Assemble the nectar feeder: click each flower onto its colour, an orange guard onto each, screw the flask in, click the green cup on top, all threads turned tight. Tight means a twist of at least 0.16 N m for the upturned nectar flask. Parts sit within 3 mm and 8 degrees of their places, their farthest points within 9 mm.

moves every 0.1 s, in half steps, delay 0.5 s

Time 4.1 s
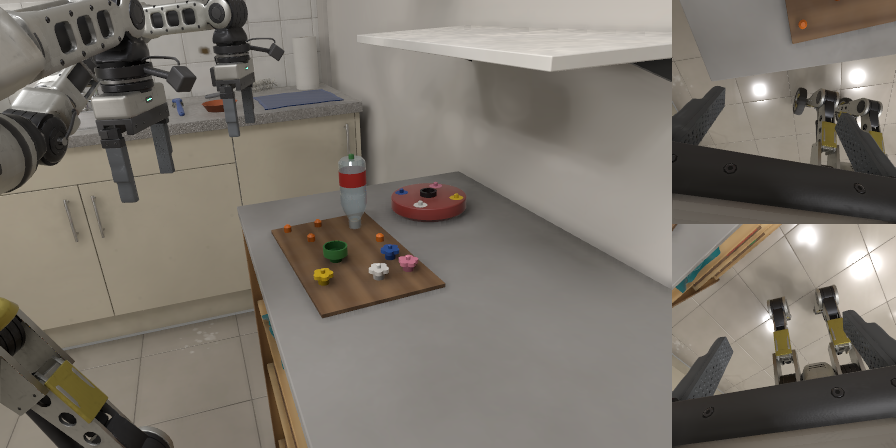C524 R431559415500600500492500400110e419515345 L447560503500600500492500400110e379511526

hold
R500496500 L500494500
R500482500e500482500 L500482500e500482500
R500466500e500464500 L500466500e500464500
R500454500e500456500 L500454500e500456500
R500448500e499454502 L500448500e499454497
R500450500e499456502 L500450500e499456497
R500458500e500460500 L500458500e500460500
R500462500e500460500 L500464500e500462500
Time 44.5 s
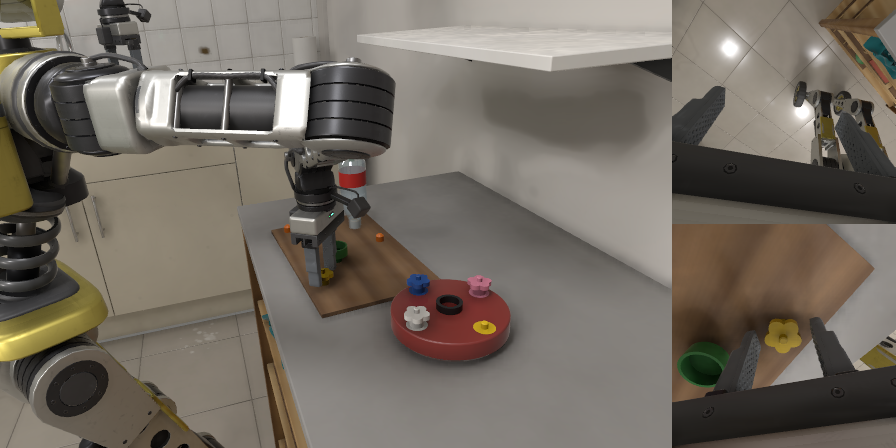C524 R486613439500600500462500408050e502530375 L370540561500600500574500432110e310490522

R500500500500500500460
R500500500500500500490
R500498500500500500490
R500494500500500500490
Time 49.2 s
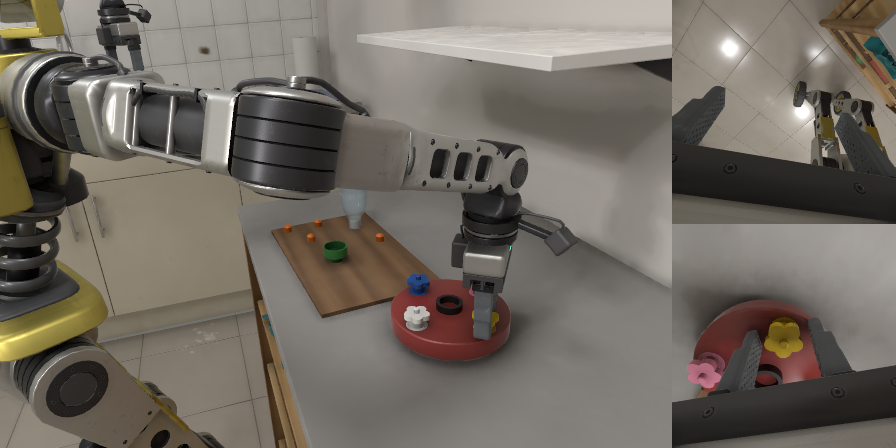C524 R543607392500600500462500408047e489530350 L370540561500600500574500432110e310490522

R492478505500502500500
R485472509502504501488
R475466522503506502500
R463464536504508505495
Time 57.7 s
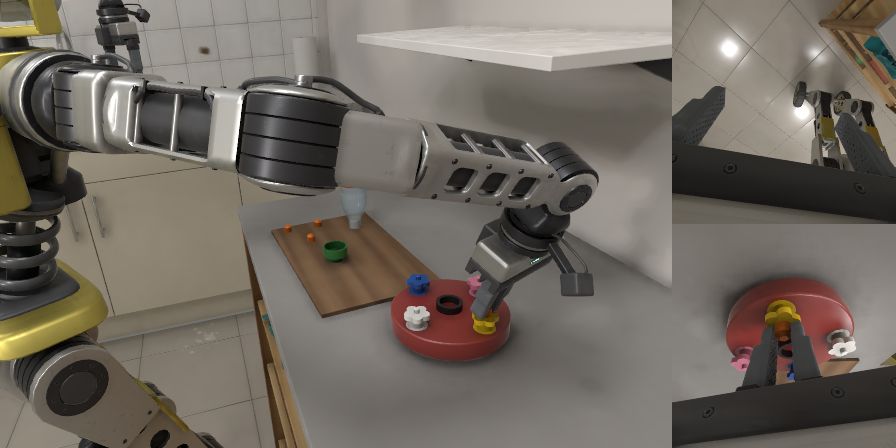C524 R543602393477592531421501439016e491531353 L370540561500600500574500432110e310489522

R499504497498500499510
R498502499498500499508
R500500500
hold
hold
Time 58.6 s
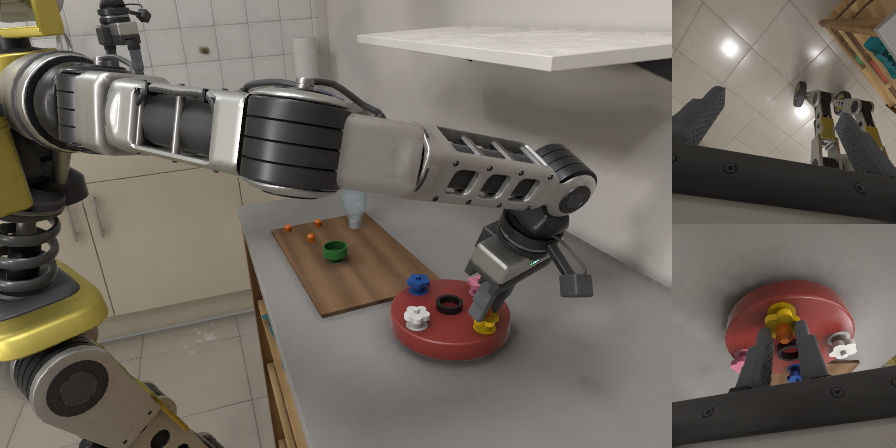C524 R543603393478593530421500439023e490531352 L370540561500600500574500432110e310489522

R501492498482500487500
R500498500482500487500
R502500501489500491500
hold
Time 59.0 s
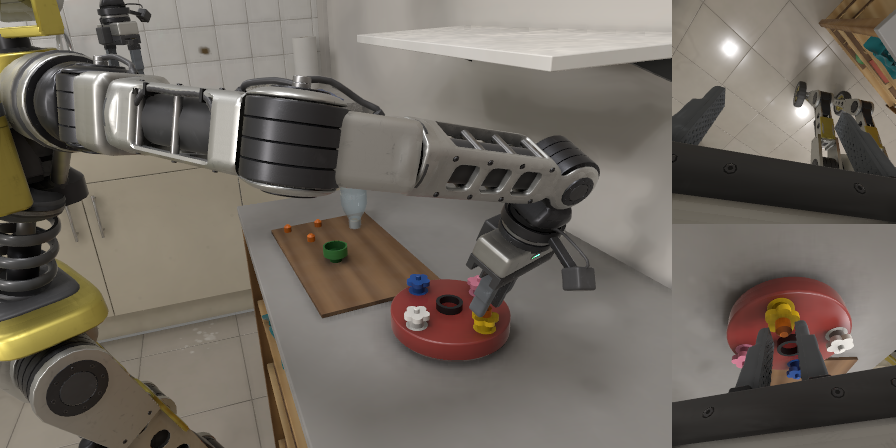C524 R543599392479594528421500439023e490530351 L370540561500600500574500432110e310489522

hold
R500500500500500500477
hold
hold
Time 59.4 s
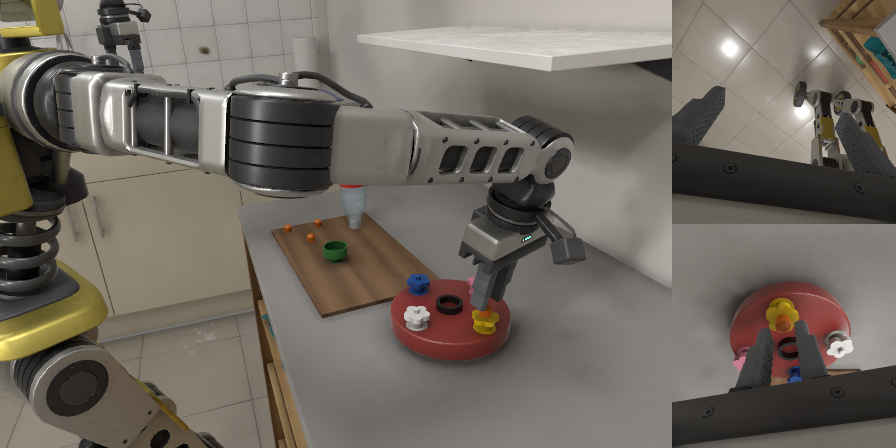C524 R543598392488598517421500439023e488530349 L370540561500600500574500432110e310489522

hold
R500502500
R500506500
R500510500
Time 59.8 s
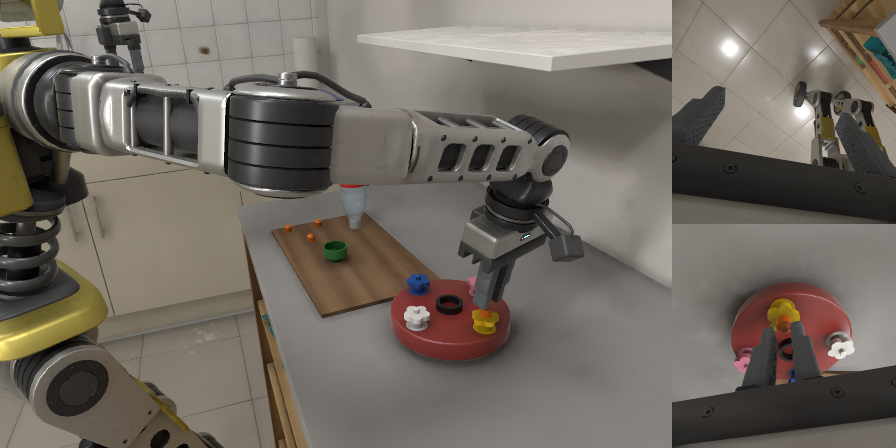C524 R543598392488598517421500439000e488530349 L370540561500600500574500432110e310489522

R500514500
R500516500
R498524499
R498530499499500502500
R497534501
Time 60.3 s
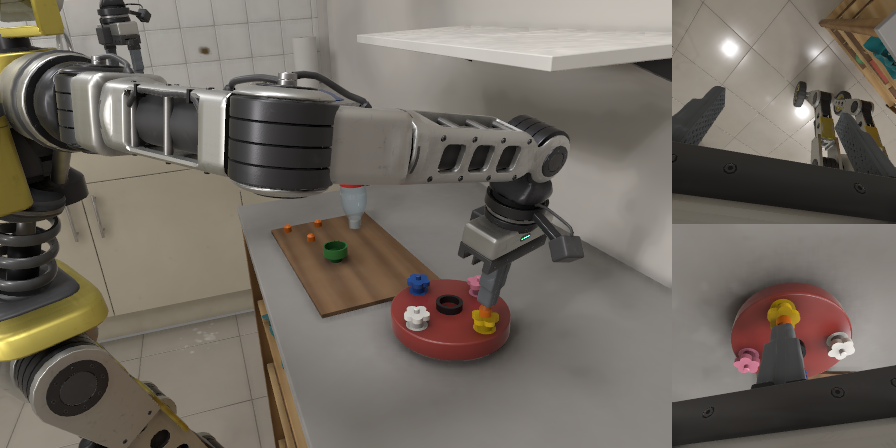C524 R543599392488598517421500439000e488530349 L370540561500600500574500432110e310489522

R497536501
hold
hold
R497540501
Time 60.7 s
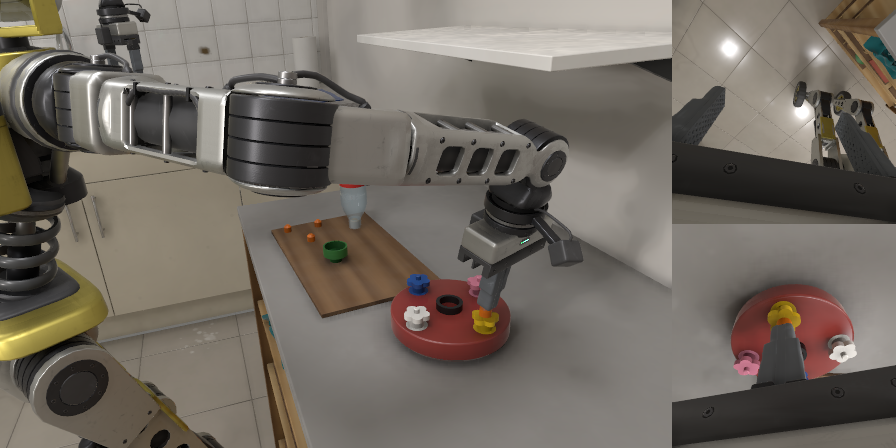C524 R543600392489598517420502439000e488530349 L370540561500600500574500432110e310489522

R497544501
R496546500
R496550500
hold
hold
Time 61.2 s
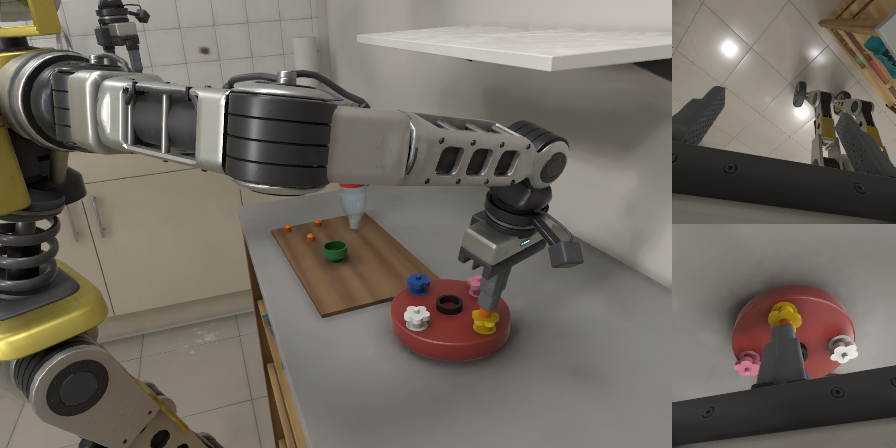C524 R544600392489598518420502440000e489530350 L369540561500600500574500432110e310489522

hold
R497524498
R497502498
R498492499
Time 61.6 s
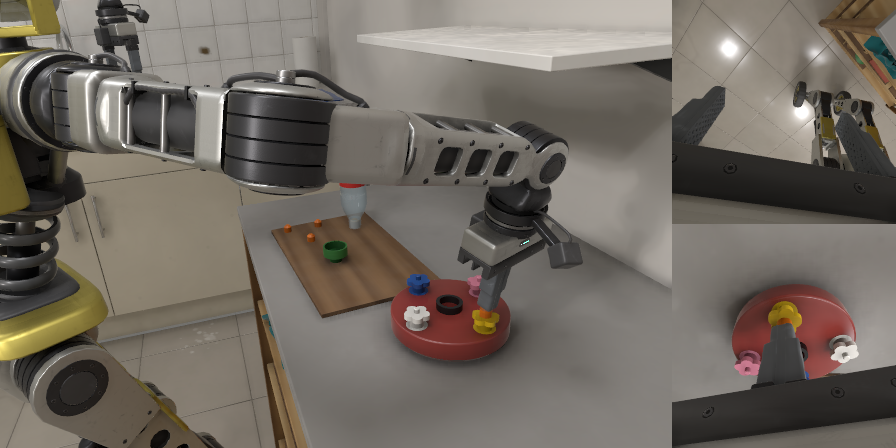C524 R543600392489598518420502440000e489530350 L369540561501600500574499432110e310489522

R497484501
R492478509
R488480519498500499511
R476484535
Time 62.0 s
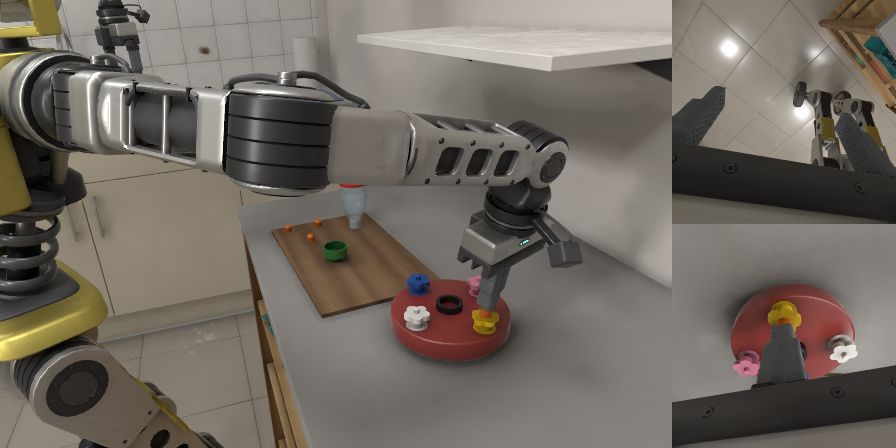C524 R543600392487598517421500439000e488530349 L370540561500600500574500432110e310490522

R464488550498500499510
R453496567497500498500
R444504578495500497510
R440510585495500497500
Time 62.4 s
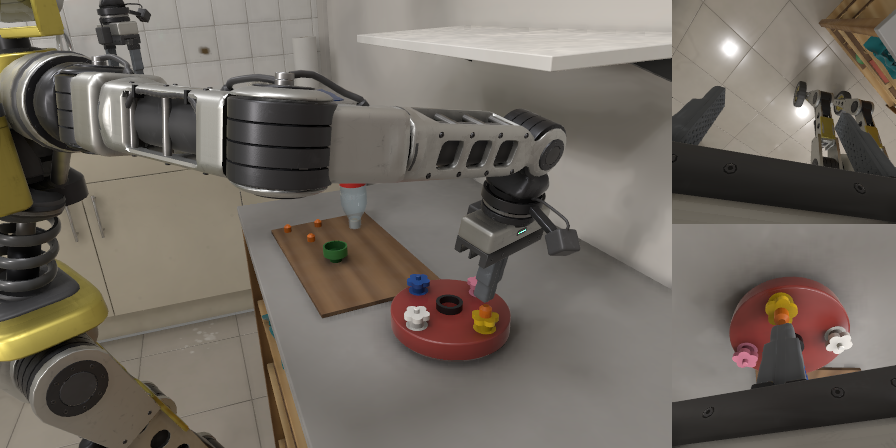C524 R542596394488598516421500439011e488529348 L370540561500600500574500432110e310489522

R438512588497500498500
R438510588498500496500
R438510588496500495500
R438510588495500497500e534504555
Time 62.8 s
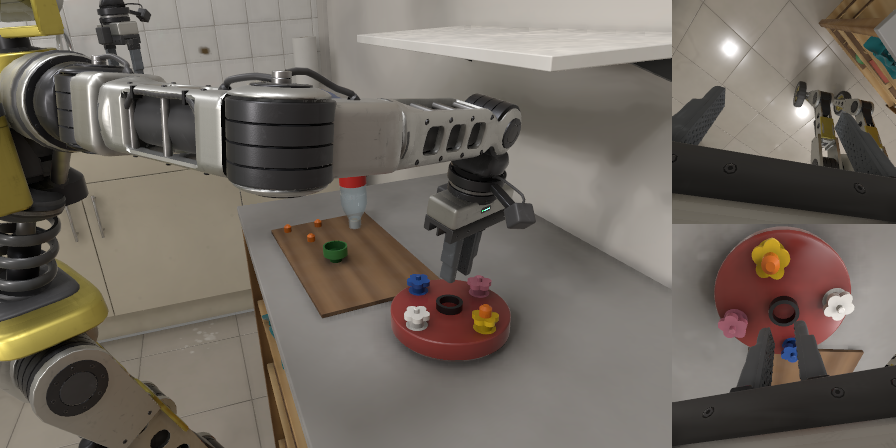C524 R532595408490599513421500439031e488529349 L370540561500600500574500432110e310489522

R438510588495500497500e534502562
R438508588e533508572
R436510587497500498500e531508578
R437510586495500497500e528508591
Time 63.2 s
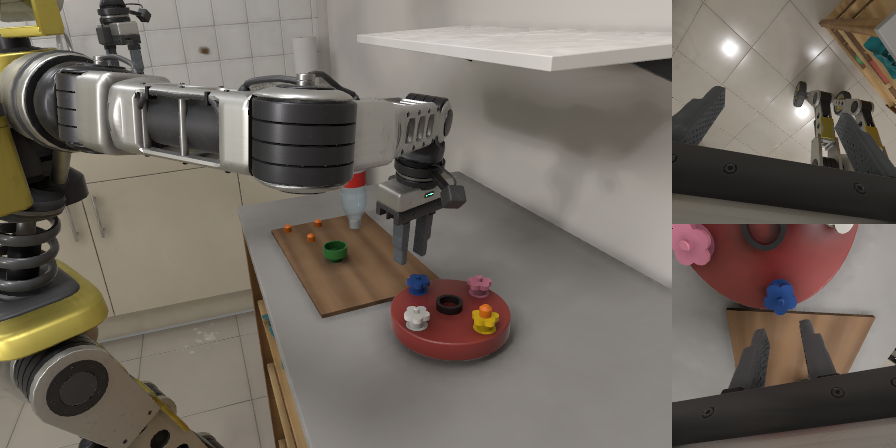C524 R518597427493599510421500439031e493531356 L370540561500600500574500432110e310489522

R439510587495500497500
R438512588497500498500
R438514588498500496500
R440514585496502495500
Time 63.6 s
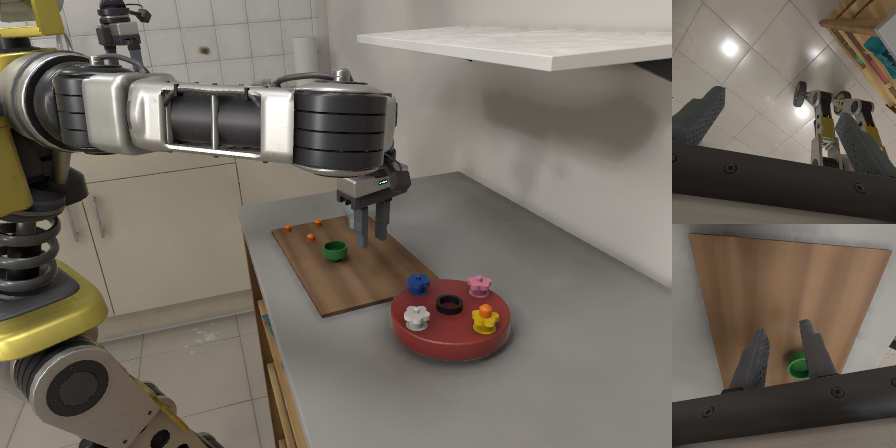C524 R504599447495600507421500439031e501532372 L370540561500600500574500432110e310490522

R444516578
R452516565497500498500
R464514550
R477512533
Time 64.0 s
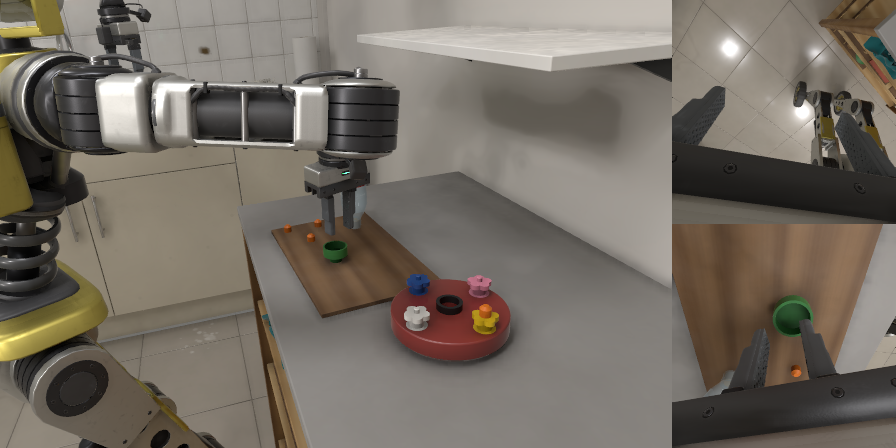C524 R490601466498600503421500439031e504535394 L370540561500600500574500432110e310489522

R488510519500500500500
hold
R499502502
R500500500
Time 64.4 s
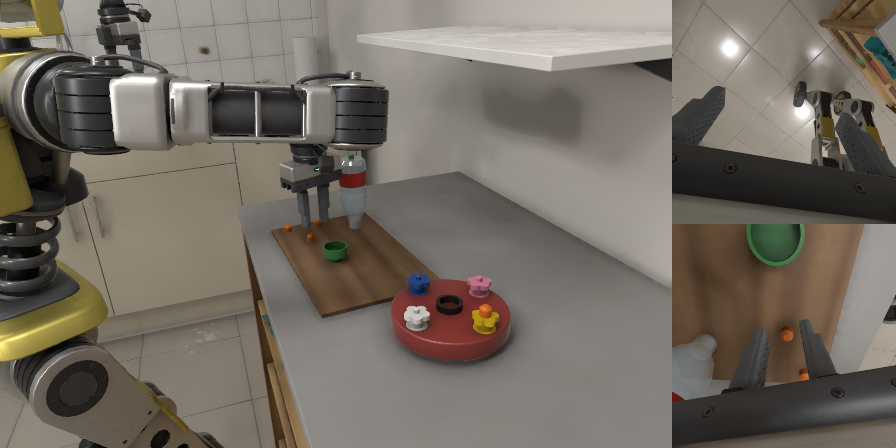C524 R480605481500600500420500439031e502538413 L370540561500600500574500432110e310489522

hold
R500500500
R500504500
R500512500
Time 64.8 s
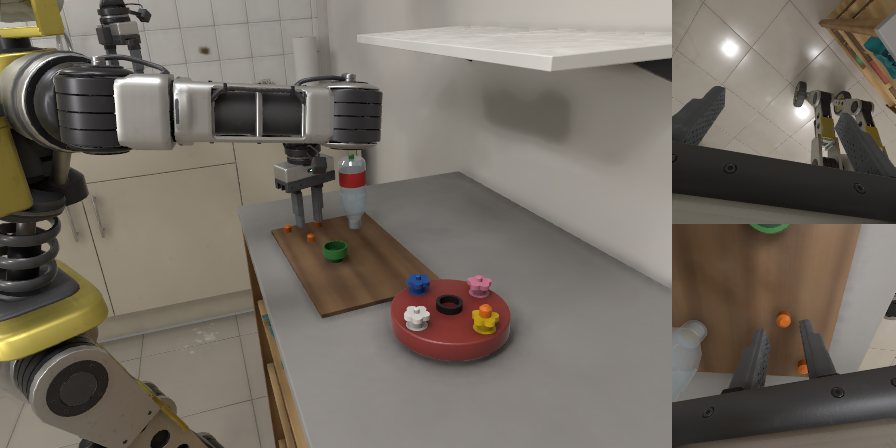C524 R478606483500600500420500439031e501539416 L370540561500600500574500432110e310489522

R501522498
R501528498
R500530500
R500528500
R500520500
R500512500
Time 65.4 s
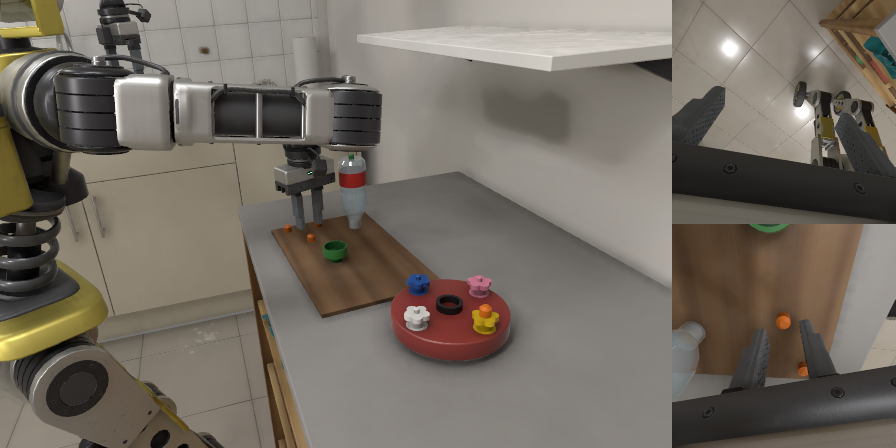C524 R478608483500600500420500439031e501540416 L370540561500600500574500432110e310490522

R500506500
hold
hold
R500500500500500500469
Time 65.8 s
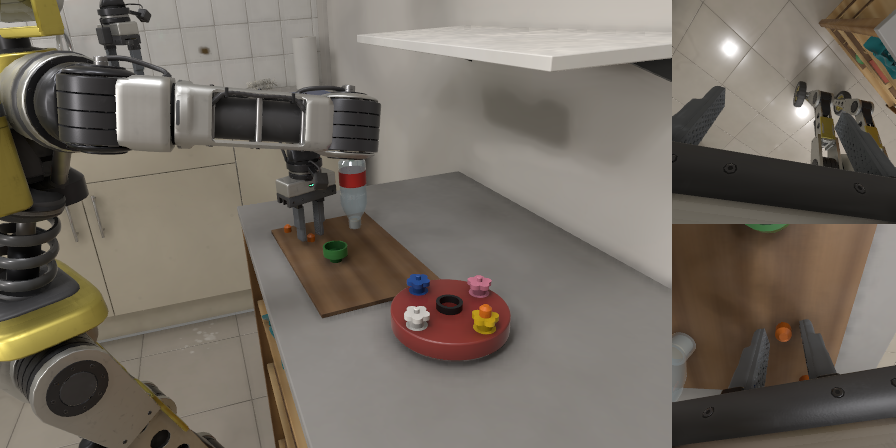C524 R478614483500600500420500439031e500543416 L370540561500600500574500432110e310490522

hold
hold
hold
R500496500
